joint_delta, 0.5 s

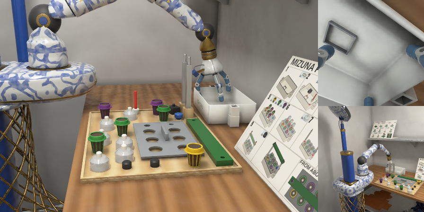R joints -3 62 -8 67 11 39 -97, 703 -18 54, 22 0 -98, 2 100 0, 120, tips 0 -69 146, 59 32 146, -60 30 147. Torso joints 585. Base. Camera 278 -1319 394, 14 95 -28, 99 -15 0

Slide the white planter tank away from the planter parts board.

R392515477472496519605508t500500500i501508499m500512499 B500500500
